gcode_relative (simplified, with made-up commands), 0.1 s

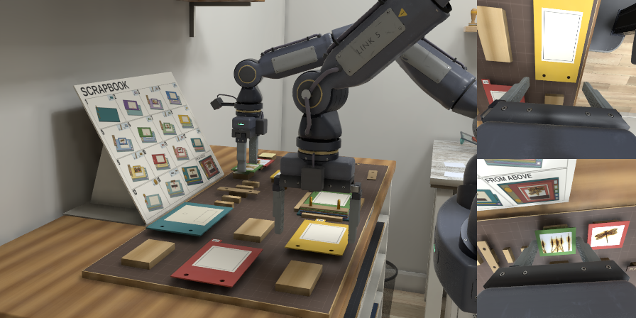R 634 -178 49, 0 0 -100, 0 -100 0, 77. L 365 269 60, -1 0 -100, -100 -1 1, 108. Base. Camera 190 1128 374, 33 -92 -22, -94 -34 1

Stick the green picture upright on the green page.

T1 G91 G1 X-14.9 Y9.9 Z9.8 A0.0 B0.0 C0.0 S67.3
